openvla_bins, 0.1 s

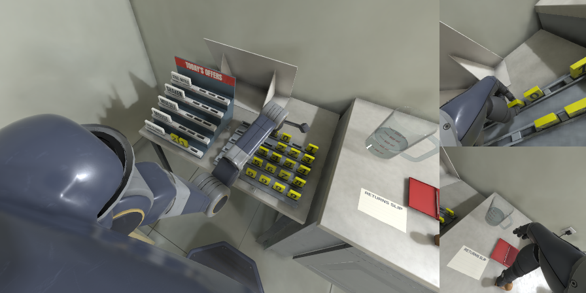R 543 67 378, 0 56 83, 53 -70 48, 96, tips 15 -12 123, 21 106 124, 4 106 125, -13 107 122, -28 104 102. L 231 -64 787, 2 54 84, -46 75 -47, 0, tips 15 -35 124, 16 -56 126, 7 -43 70, -10 -40 62, -21 -40 56. Base. Head 32 56. Camera 1470, 0 -56 -83

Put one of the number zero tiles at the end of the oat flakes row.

128 128 128 128 128 128 255 128 128 128 128 128 128 128 128 128 128 128 128 128 128 128 124 125 121 128 128 128 0 128 128 128 128 128 128 128 128 128 128 128 127 127 128 128 128 128 128 128 128
